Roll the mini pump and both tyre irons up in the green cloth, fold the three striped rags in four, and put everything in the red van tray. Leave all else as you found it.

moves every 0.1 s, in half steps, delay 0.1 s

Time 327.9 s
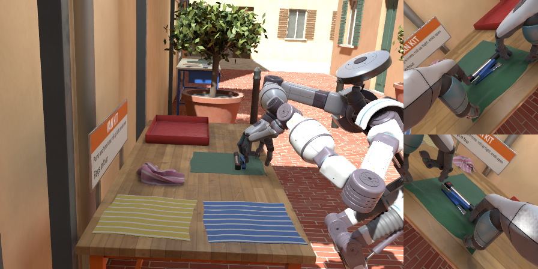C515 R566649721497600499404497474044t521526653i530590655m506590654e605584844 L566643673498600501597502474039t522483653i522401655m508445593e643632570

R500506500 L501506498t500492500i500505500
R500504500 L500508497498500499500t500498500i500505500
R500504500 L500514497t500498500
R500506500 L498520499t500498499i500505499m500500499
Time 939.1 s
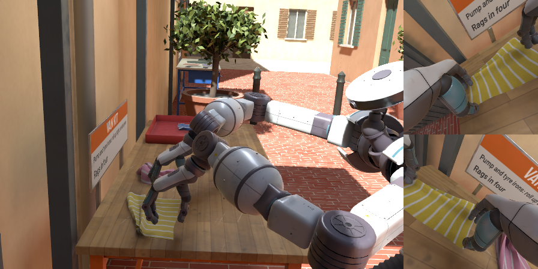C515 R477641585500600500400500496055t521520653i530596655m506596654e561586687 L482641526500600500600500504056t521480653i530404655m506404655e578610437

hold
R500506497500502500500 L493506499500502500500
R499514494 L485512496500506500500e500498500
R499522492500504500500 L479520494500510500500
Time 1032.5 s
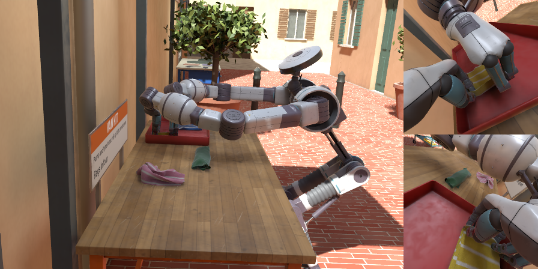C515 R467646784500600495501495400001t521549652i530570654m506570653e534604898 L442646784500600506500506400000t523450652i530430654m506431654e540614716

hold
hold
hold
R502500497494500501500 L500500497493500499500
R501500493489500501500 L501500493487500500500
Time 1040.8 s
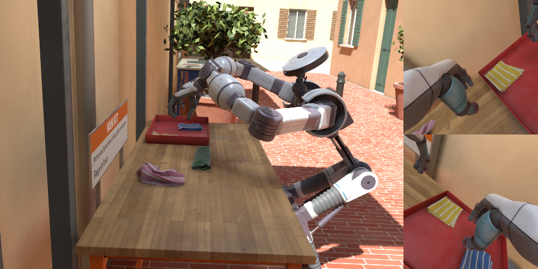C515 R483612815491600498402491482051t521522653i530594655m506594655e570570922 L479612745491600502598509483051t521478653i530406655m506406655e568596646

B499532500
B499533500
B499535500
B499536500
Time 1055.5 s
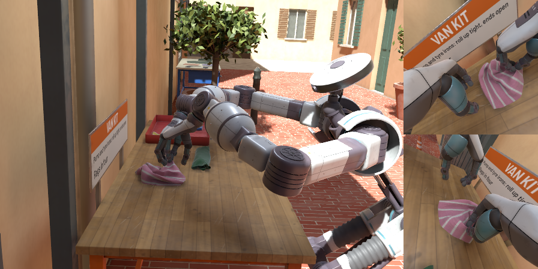C515 R472639659495600493439491421000t522552650i530569653m506569652e557590776 L480627617500600500600500500051t521478653i530406655m506406655e565599520

R505474509500508500500e510480510
R506470512500512500500e511476511
R506466512500512500500e509472507
R507468511500512500500
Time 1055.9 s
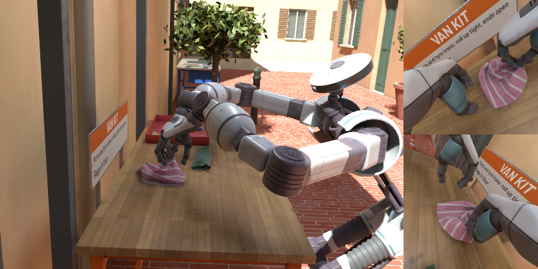C515 R473633661494600493433491426000t522552650i530569653m506569652e559585778 L480627617500600500600500500051t521478653i530406655m506406655e565600520

R504468511500512500500
R504472511500512500500
R504474511500512500500
R503474510500512500500
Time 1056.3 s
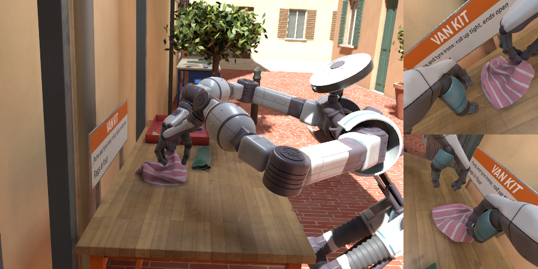C515 R474626664494600494427491432000t522552650i530569653m506569652e561581779 L480627617500600500600500500051t521478653i530406655m506406655e565600520

R503476510500512500500
R503476510502514501500
R503478510502514501500
R503480510500512500500
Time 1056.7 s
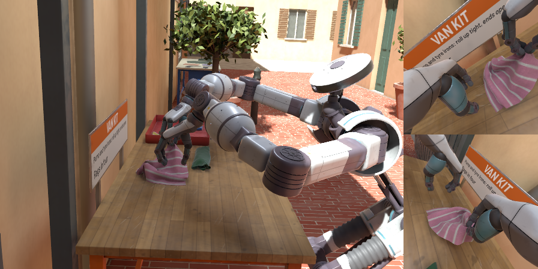C515 R474621666493600495420491440000t522552650i530569653m506569652e562578780 L480627617500600500600500500051t521478653i530406655m506406655e565600520

R501482511500512500500e508482503
R500482510500512500500e506478499
R502486507501510498500
R502492504501508498500
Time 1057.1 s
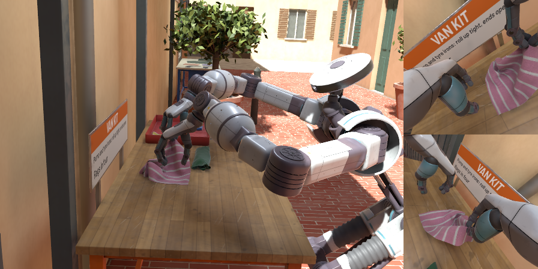C515 R475617668493600495415491448000t522552650i530569653m506569652e563574781 L480627617500600500600500500051t521478653i530406655m506406655e565600520

hold
hold
hold
hold
hold
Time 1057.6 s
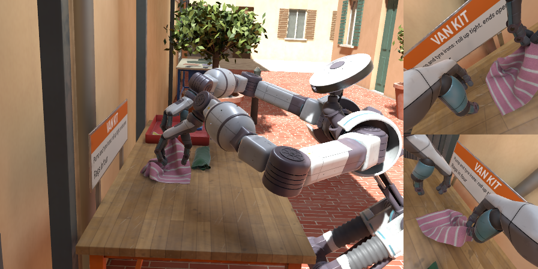C515 R475616668493600496414492450000t522552650i530569653m506570652e564574780 L480627617500600500600500500051t521478653i530406655m506406655e565600520

hold
L503514515
L507530533
L510546551
L512552563
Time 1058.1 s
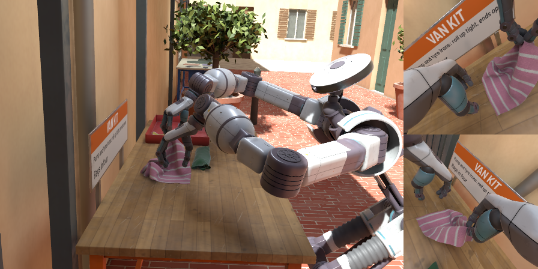C515 R475616668493600496414492450000t522552650i530569653m506570652e563574780 L481633623500600500600500500051t521478653i530406655m506406655e562603524

L511554557e478518528
L509548543
L507538523
L504534511
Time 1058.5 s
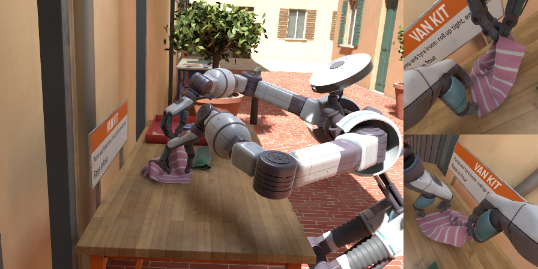C515 R475616668493600496414492450000t522552650i530569653m506570652e564574780 L483644633500600500600500500051t521478653i530406655m506406655e558607529

L500528503
L502528501
L502524501
L500518500
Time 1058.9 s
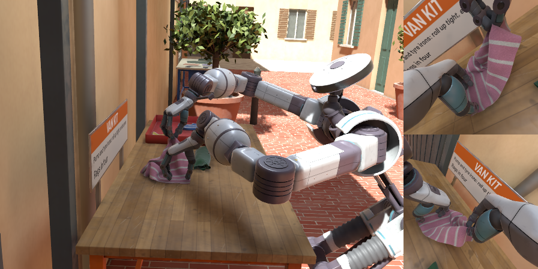C515 R475616668493600496414492450000t522552650i530569653m506570652e564574780 L483650634500600500600500500051t521478653i530406655m506406655e558610529

L500510500
L500506500
hold
Lm500500499
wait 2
L498504499t500498500i500502500
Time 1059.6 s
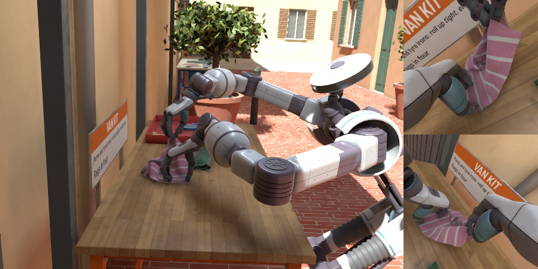C515 R475616668493600496414492450000t522552650i530569653m506570652e564574780 L483651634500600500600500500051t521478653i530407655m506406654e558611529

Lt500494499i500504499m500502500
L497504500t500499500i500502500m500501500
L496504499t500496500i500504500m500504500
Lt500496500m500504500
L497504500i500505500m500504500
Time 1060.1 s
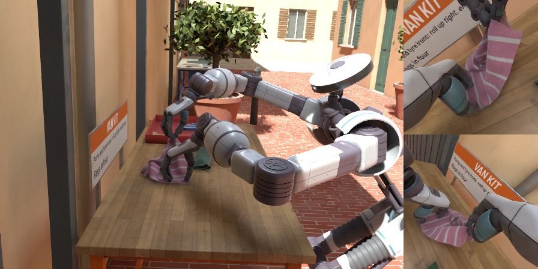C515 R475616668493600496414492450000t522552650i530569653m506570652e564574780 L483651634500600500600500500043t521475653i530412655m506410654e558611529

L497504500500500503500t500496500m500504500
L497504500t500496500i500504500m500504500
L496504499m500504500
Lt500496500i500504500m500504500
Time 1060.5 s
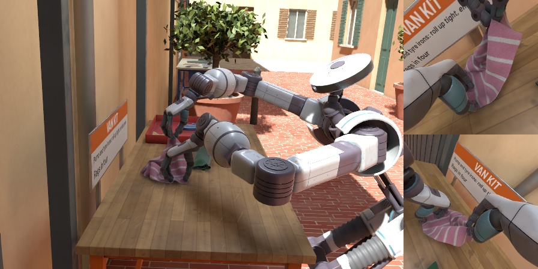C515 R475616668493600496414491450000t522552650i530569653m506570652e564574780 L482651634499600500600501500035t521471653i530416655m506415654e558611529

Lt500496500m500504500
L497506500t500496500i500504500m500504500
L496506499t501495500i500503500m500504500
Lt501495500
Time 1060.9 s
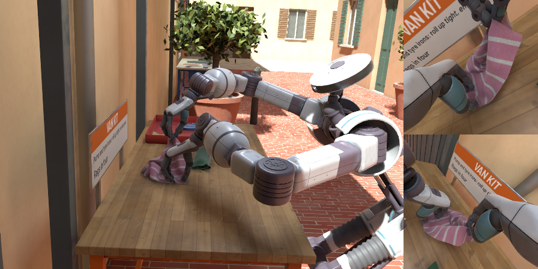C515 R475616668493600496414491450000t522552650i530569653m506570652e564574780 L482651634499600500600501500027t521468653i530421655m506420654e558611529

L497506500t501495500
Lt500499500i500501500
Lt501495499i500504499m500501500
Lt501492498i500506498m500503499
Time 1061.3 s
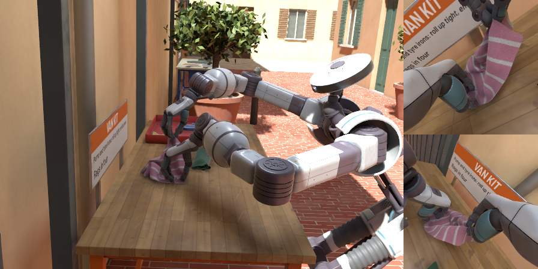C515 R475616668493600496414491450000t522552650i530569653m506570652e564574780 L482651634499600500600501500022t521465653i530423654m506422654e558611529

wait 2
Li500501500
Lt500498500
hold
Li500501500
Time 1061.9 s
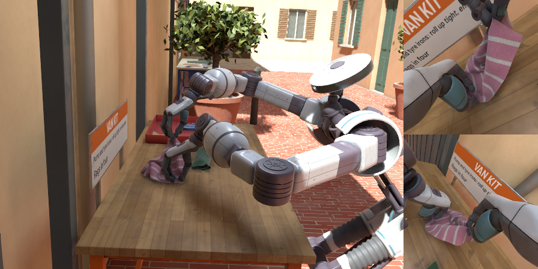C515 R475616668493600496414492450000t522552650i530569653m506570652e564574780 L482651634499600500600501500011t522457651i530428653m506424653e558611529

Lt500501500
Li500500501m500501501
Lt500500501
Lt500496500i500503500m500502500
L500504500499500502500t500494499i500505499m500503499
Lt500493498i499506498m500504499
hold
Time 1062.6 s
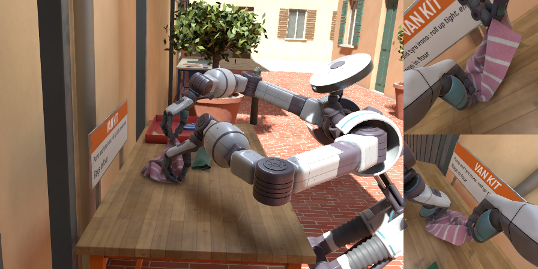C515 R475616668493600496414492450000t522552650i530569653m506570652e564574780 L482651634498600500600502500002t522453651i530432653m506428653e558611529

L498502499500500503500m500502500
Lm500502500e502494497
L500504500
Lt501496499i500503499
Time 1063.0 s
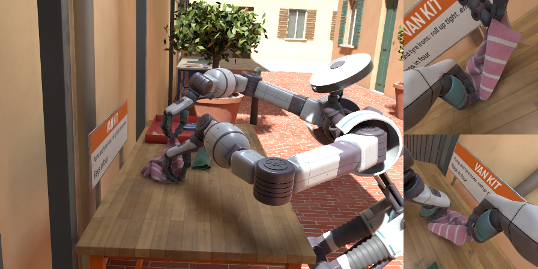C515 R475616668493600496414491450000t522552650i530569653m506570652e564573780 L481651634497600500600503500001t522452651i529432653m506430653e558610529

L500504500500500503500
Li500504499
hold
hold
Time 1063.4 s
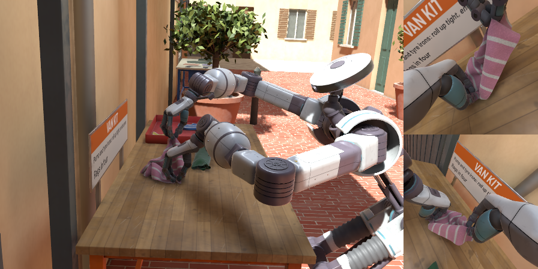C515 R475616668493600496414492450000t522552650i530569653m506570652e564574780 L481651634496600500600504500000t522452651i529432653m506431653e559611529

Lm500502499
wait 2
Lm500501500
Lt501492498i500506498m500502500
Lt501490497i500508497m500503499
hold
Lt501489497m500503499
hold
Li500509497
Lm501504498
Li500510497
Lt501489496
Lm500504499
L497504500t501488496
L497502500
L500498500i499510497
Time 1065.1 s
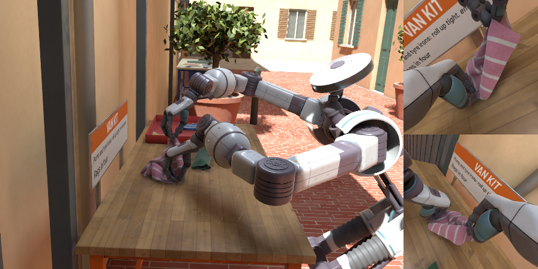C515 R475616668493600496414492450000t522552650i530569653m506570652e564574780 L481651634496600500600504500000t522452652i530433654m506432653e559611529

L500494500
L498490499t501487496
L498486499t502486496i500510496m500504499
L501484498
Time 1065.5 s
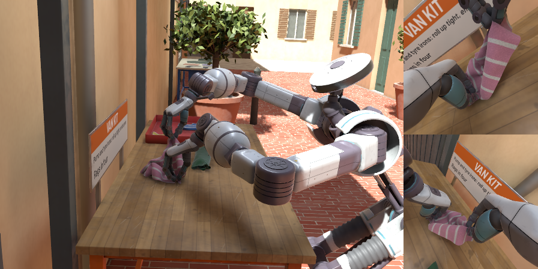C515 R475616668493600496414492450000t522552650i530569653m506570652e564574780 L481649634496600500600504500000t522453652i529433654m506433653e559610529

L501482498499500502500t502485495i500511496
L501482496m500504498
L499480494500500503500t501485495i499512496
L499478492
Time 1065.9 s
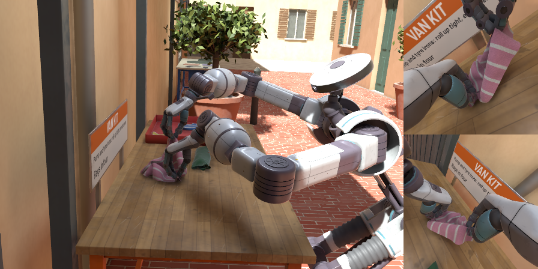C515 R475616668493600496414492450000t522552650i530569653m506570652e564574780 L481646633495600500600505500000t522452652i531433654m506434653e559608528

L500474490
L501474488m501504498e506482489
L500476490499500502500i499512495
L501478493
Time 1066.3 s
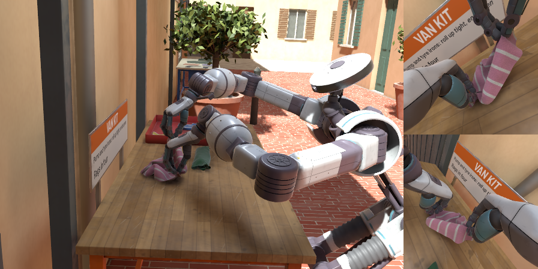C515 R475616668493600496414492450000t522552650i530569653m506570652e564574780 L481640630494600500600506500000t522453653i530433655m506434653e560605526

L501486493
L501494496
hold
hold
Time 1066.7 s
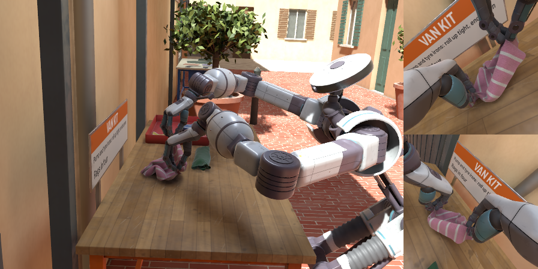C515 R475616668493600496414492450000t522552650i530569653m506570652e564574780 L481637629493600500600507500000t522453653i530433655m506434653e560605526

L500500500502500501500
hold
L500502500500500500500
L500506500
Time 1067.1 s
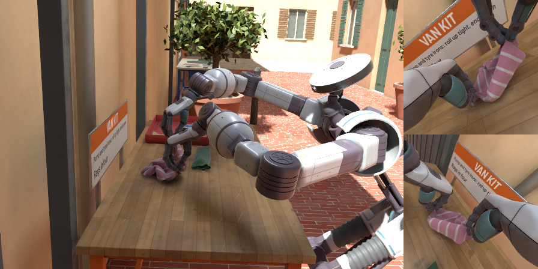C515 R475616668493600496414492450000t522552650i530569653m506570652e564574780 L481637629493600500600507500000t522453653i530433655m506434653e560605526

L500510500
L500516500500500497500
L500520500501500496500
L499522502501500496500
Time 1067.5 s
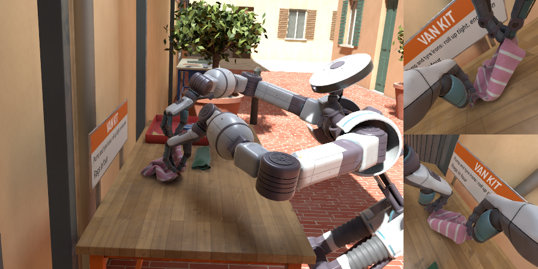C515 R475616668493600496414492450000t522552650i530569653m506570652e564574780 L481640630494600500600506500000t522453653i530433655m506434653e560606526

L499522502500500497500
L499524502500500497500
L500524500500500497500
L500520500500500497500e500502500
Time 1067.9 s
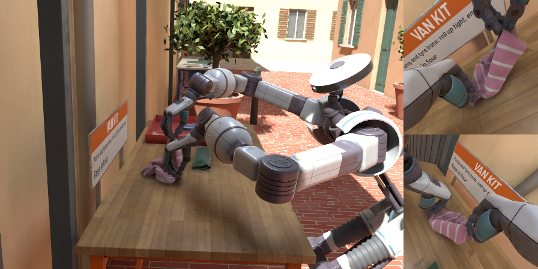C515 R475616668493600496414492450000t522552650i530569653m506570652e564574780 L481645630497600500600503500000t522453653i530433655m506434653e560609526

L500514500
L500506500
hold
hold
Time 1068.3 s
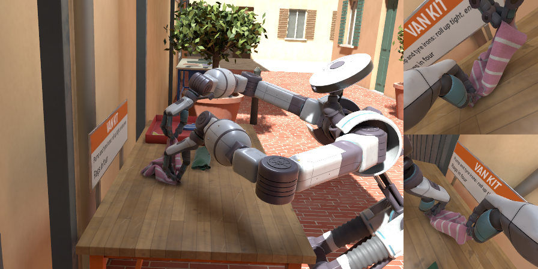C515 R475616668493600496414492450000t522552650i530569653m506570652e564574780 L481648630498600500600502500000t522453653i530433655m506434653e560609526

L500500500
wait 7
L500502500501500498500t501489497i500508497m500502500
Lt500499499i500498499m500495500
L498502499t500501501i500497500m500496501
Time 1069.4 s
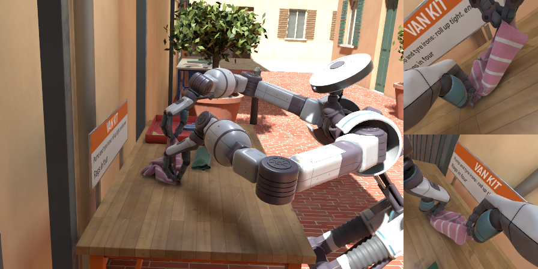C515 R475616668493600496414492450000t522552650i530569653m506570652e564574780 L481648630499600500600501500000t522452653i530433654m506433654e560609526

L497502500498500499500t499506501i500493500m500492501
L497502500t499505501i500495501m500497501
L497502500t500506500i500494500m500495500
L497502500t500501500i500499500m500499500
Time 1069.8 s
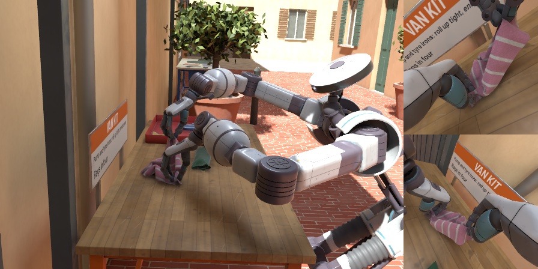C515 R475616668493600496414492450000t522552650i530569653m506570652e564574780 L481648630499600500600501500011t521458653i530426655m506426655e560609527

L497504500t500503500i500497500m500497500
L497506500t500506500i500495500m500494500
L497508500t500509500i500491500m500491500
L499508502t500509500i500491500m500491500
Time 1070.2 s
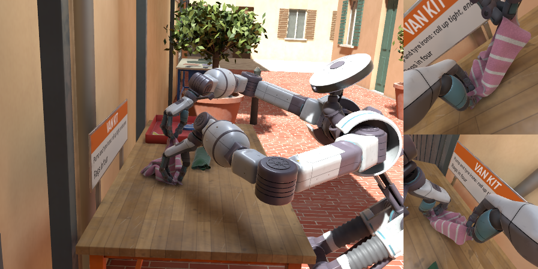C515 R475616668493600496414492450000t522552650i530569653m506570652e564574780 L480650630499600500600501500024t521464653i530420655m506420655e560610527

L500508500
L500506500
L500504500
Lt501501500
Lt501502500
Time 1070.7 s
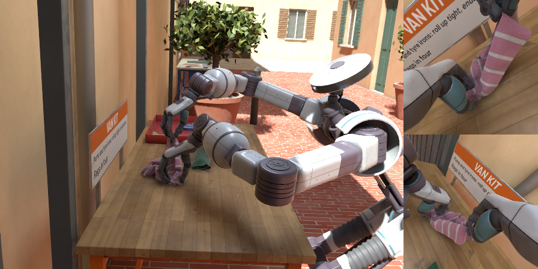C515 R475616668493600496414492450000t522552650i530569653m506570652e564574780 L480651630499600500600501500035t521470653i530414655m506414655e560610527

hold
Lt501499500i500502500m500502500
Lt501498500m500501500
Lt501494499i500504499m500502499
Lt501491499i500505499m500502499
Lm500502499
L498502499m500502500
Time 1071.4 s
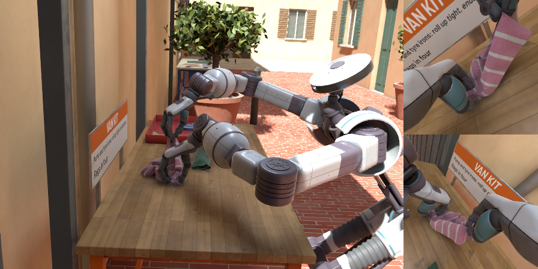C515 R475616668493600496414492450000t522552650i530569653m506570652e564574780 L480651630499600500600501500025t522463652i530419654m506417654e560610527

Lt500497499i500502500m500502500
Lt500497499i500502500m500502500
Li500502500m500502500
Lt500498500i500502500
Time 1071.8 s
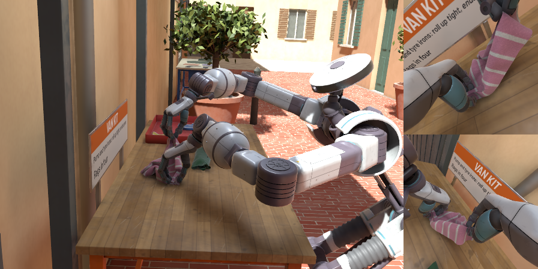C515 R475616668493600496414492450000t522552650i530569653m506570652e564574780 L480651630499600500600501500018t522459651i530422654m506420654e560611527

L500502500m500502500
Lt500498500i500502500
Lt500498500m500502500
Li500502500
Lt500498500i500502500m500502500
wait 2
Li500501500m500501500
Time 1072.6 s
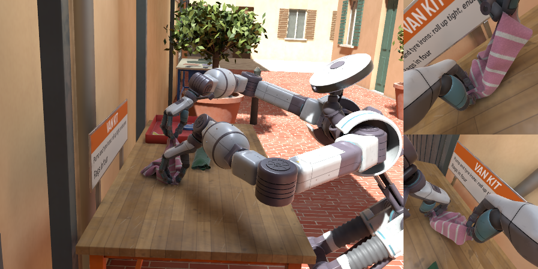C515 R475616668493600496414492450000t522552650i530569653m506570652e564574780 L480651630499600500600501500010t522455652i530425654m506424654e560611527

Lt499499500i500502500m500502500
Lt500495499i500504499m500503500
Lt500494499i500505499
L499502502502500501500t500494499m500503500
L499502502500500503500i500503499m500502499
Lt500496499i500504499m500502499
